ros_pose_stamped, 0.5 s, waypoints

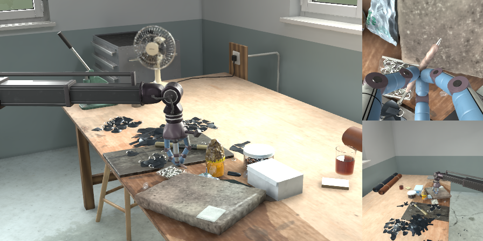R 820 -484 846, 3 -3 -100, -100 -7 -3, 2, tips 0 -13 147, 5 3 147, -7 3 147. Camera 206 -1915 1520, 38 87 -32, 91 -41 -3
pose: {position: {x: 0.8197, y: -0.4843, z: 0.8456}, orientation: {x: -0.733, y: 0.680, z: -0.021, w: 0.001}}
gripper: {position: 0.0019}
thumb: {thumb_x: 0.0000, thumb_y: -0.0134, thumb_z: 0.1465}
index: {index_x: 0.0047, index_y: 0.0029, index_z: 0.1469}
middle: {middle_x: -0.0071, middle_y: 0.0034, middle_z: 0.1466}

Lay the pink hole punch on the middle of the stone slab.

pose: {position: {x: 0.8161, y: -0.6127, z: 0.8455}, orientation: {x: -0.691, y: 0.723, z: -0.028, w: 0.000}}
gripper: {position: 0.0000}
thumb: {thumb_x: 0.0000, thumb_y: -0.0087, thumb_z: 0.1445}
index: {index_x: -0.0029, index_y: -0.0011, index_z: 0.1415}
middle: {middle_x: 0.0004, middle_y: -0.0002, middle_z: 0.1425}
